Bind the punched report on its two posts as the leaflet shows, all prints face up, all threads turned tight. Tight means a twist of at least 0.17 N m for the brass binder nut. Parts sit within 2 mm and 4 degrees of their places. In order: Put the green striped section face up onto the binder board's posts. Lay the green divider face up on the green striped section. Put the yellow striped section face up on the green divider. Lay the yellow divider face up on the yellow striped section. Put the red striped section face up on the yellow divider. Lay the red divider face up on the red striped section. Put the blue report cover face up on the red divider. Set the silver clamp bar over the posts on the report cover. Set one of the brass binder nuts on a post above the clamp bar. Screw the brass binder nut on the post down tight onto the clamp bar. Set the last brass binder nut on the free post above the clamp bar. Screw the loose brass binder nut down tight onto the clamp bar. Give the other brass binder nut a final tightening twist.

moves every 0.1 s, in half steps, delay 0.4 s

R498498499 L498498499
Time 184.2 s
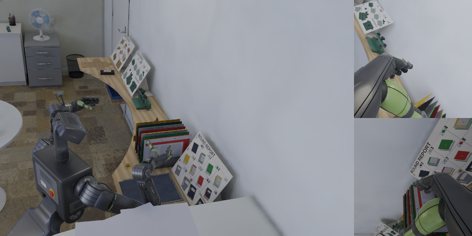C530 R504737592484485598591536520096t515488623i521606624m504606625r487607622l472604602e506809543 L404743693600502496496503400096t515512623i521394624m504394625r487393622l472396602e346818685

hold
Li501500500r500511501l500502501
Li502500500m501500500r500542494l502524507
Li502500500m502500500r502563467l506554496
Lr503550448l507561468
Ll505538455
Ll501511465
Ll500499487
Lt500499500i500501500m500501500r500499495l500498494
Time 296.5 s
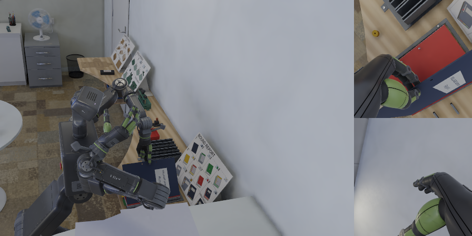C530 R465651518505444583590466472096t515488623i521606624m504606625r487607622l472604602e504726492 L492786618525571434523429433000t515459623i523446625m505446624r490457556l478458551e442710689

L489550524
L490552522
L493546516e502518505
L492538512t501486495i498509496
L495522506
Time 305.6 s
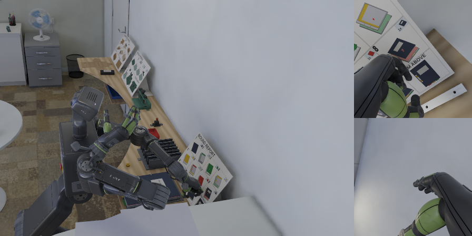C530 R465651518505444583590466472096t515488623i521606624m504606625r487607622l472604602e504726492 L552807577499600501405499470017t517475607i517430607m506456575r490460566l478461560e476749627

hold
L497496503
hold
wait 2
L490512493
L484526486
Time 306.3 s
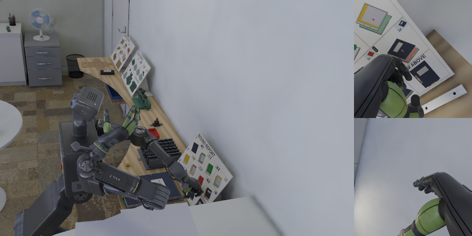C530 R465651518505444583590466472096t515488623i521606624m504606625r487607622l472604602e504726492 L552807578500600500405500470017t517475607i517430607m506456575r490460566l478461560e476749628

L480532482e494532489
L480534482498500499500e493538490
L484534486e494530489
L490532493
L495532498
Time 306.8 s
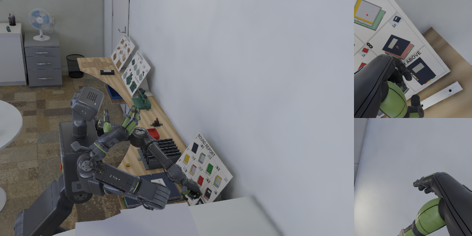C530 R465651518505444583590466472096t515488623i521606624m504606625r487607622l472604602e504726492 L550811576500600500405500470017t517475607i517430607m506456575r490460566l478461560e476751627

L496532498
L497530501
L497530501
L497528501
L497524503
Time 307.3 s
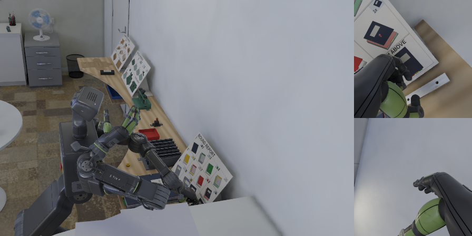C530 R465651518505444583590466472096t515488623i521606624m504606625r487607622l472604602e504726492 L547821573500600500405500470017t517475607i517430607m506456575r490460566l478461560e475758625

L497512501
L498502504
hold
L498500504500500500500
hold
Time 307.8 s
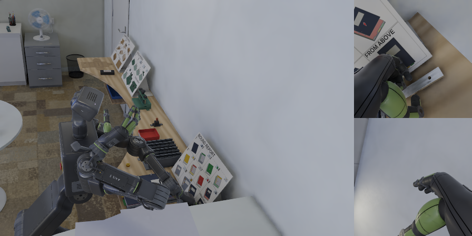C530 R465651518505444583590466472096t515488623i521606624m504606625r487607622l472604602e504726492 L547829572500600499405500470017t517475607i517430607m506456575r490460566l478461560e473762623

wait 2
L498502504
L500506504i500500501
L500510504
L499496502
hold
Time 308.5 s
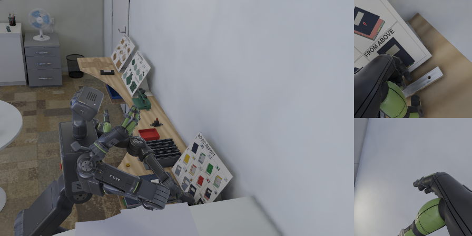C530 R465651518505444583590466472096t515488623i521606624m504606625r487607622l472604602e504726492 L547829572501600500405501470017t517475607i517430607m506456575r490460566l478461560e473763623

hold
hold
Li500499499
hold
L497500503501500503500
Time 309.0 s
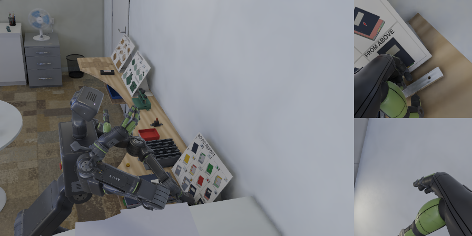C530 R465651518505444583590466472096t515488623i521606624m504606625r487607622l472604602e504726492 L547829572501600500405501470017t517476607i517431608m506456574r490460566l478461560e473763623

L493502501500500504500
L491502500
L489502500
L489502500e498508499
Le497510497
hold
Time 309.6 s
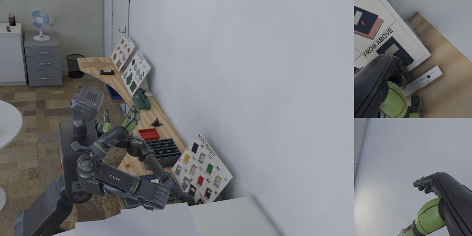C530 R465651518505444583590466472096t515488623i521606624m504606625r487607622l472604602e504726492 L547829572500600500405500470017t517476607i517430607m506456574r490460566l478461560e473763622

hold
hold
L497498501
L497502501
L497504501
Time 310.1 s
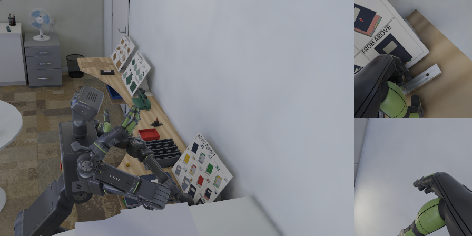C530 R465651518505444583590466472096t515488623i521606624m504606625r487607622l472604602e504726492 L545830572499600500405499470017t517476607i517430607m506456574r490460566l478461560e473764623

L496504498501500498500
L497498501500500500500i500500501
Lt501500500
Li500501501
L497498501
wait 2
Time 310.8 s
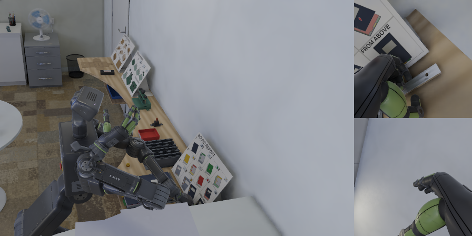C530 R465651518505444583590466472096t515488623i521606624m504606625r487607622l472604602e504726492 L545830572499600500405499470017t516475607i517430607m506456574r490460566l478461560e473765623

Lt500499500i500501501
L496498500t500495500i500505500
hold
Li501505500
Lt500498500i500505500
Li500505500
Lt500498500i500505500
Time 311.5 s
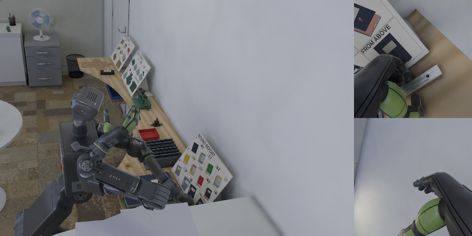C530 R465651518505444583590466472096t515488623i521606624m504606625r487607622l472604602e504726492 L545830572499600500405499470013t517473607i517433608m506456574r490460566l478461560e473764623

Lt500501499i500501499
L497500501t500498498i500502498m500500498r500500498l501500498
Lm500500497r500500497
Lt501496499i501504499m500500497l501500497
Lm500500497r500500497
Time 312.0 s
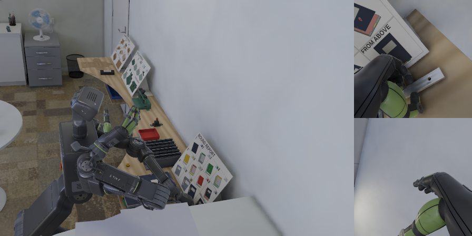C530 R465651518505444583590466472096t515488623i521606624m504606625r487607622l472604602e504726492 L545830572499600500405499470007t517470607i518439608m506457574r490460566l478461560e473764623

Lm500500497r500500497l501500497
Lm500500497r500500497
Lm500500497r500500497l500500498
L497498501
L497492501t499498499m500500497r500499498l500499499
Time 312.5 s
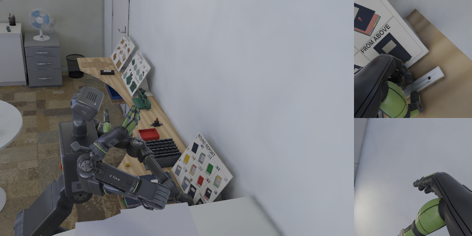C530 R465651518505444583590466472096t515488623i521606624m504606625r487607622l472604602e504726492 L545830572499600500405499470007t518469606i518438608m506456570r490460562l479461556e473764623

L497484501
L497476503
L496474505m500499499r500499499l500499499
L492468507
L491456509
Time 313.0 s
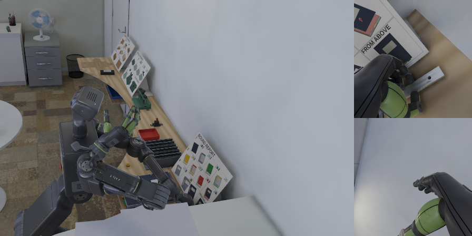C530 R465651518505444583590466472096t515488623i521606624m504606625r487607622l472604602e504726492 L545830572499600500405499470006t518469607i518438608m506456566r490460559l479460553e473764623

L486440511
L482426516
L470428528500492500500
L457440542500478500500
L448462553500464500500e499492541
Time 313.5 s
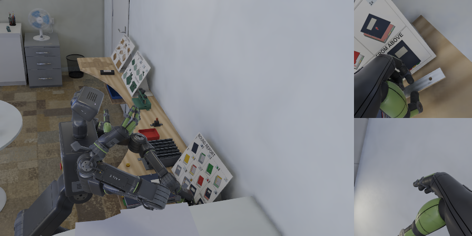C530 R465651518505444583590466472096t515488623i521606624m504606625r487607622l472604602e504726492 L544821573499600500405499470007t518469607i518438608m506455564r490459558l478459552e474760627

L440484561500454500500e494510537
L436498565500448500500
L436498565500446500500e496500529
L436500565501448503500e496494529
L436498565502448501500e495484535
